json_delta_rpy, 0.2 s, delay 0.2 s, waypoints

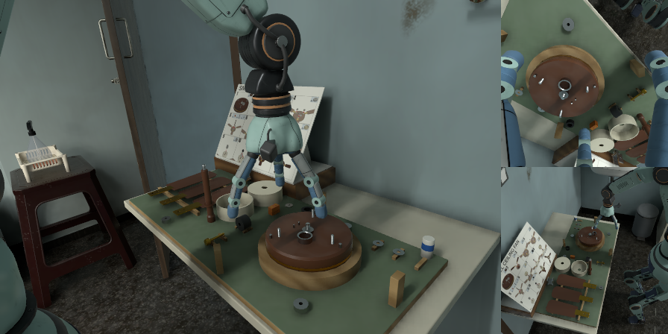R 354 -188 955, 0 0 -100, 0 100 0, 142, tips 0 -82 147, 71 41 147, -71 41 147. Base. Camera -45 -467 1198, 72 60 -35, 62 -78 -8

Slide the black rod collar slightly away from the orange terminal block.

{"arm": {"position": {"x": -1.3, "y": -1.7, "z": 0.4}, "rotation": {"roll": 0.1, "pitch": -0.1, "yaw": 0.0}}, "base": {"forward": 35.5, "left": 42.3, "turn_left": 0.0}}
